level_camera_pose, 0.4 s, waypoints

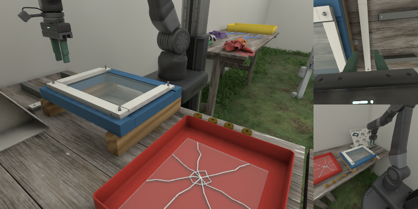R -341 187 716, 1 100 0, -81 0 59, 38. Base. Camera 336, 0 46 89, 100 -1 0
R415547429501600500419500559038 B500500500

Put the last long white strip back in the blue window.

R417576431500600500419500559038
